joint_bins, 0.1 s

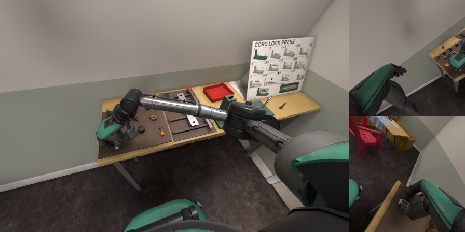R joints 65 21 -73 95 73 -61 -25, 428 101 20, 0 0 -100, 1 100 0, 16, tips 15 31 124, 24 62 125, 6 62 125, -10 40 66, -21 39 59. L joints 94 101 -41 129 101 -92 32, 351 349 370, 0 0 -100, -100 0 0, 96, tips 15 12 123, 21 -106 124, 4 -106 125, -13 -107 122, -28 -104 102. Torso joints 221. Base. Head -18 42. Camera 144 -26 480, 60 -23 -77, -31 -95 5

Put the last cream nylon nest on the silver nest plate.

128 128 128 128 128 128 128 19 128 129 128 128 127 128 128 126 128 128 128 128 128 128 128 128 128 128 128 128 128 128 255 128 128 128 128 128 128 128 128 128 128 128 128 128 128 128 128 128 128 128 128 128
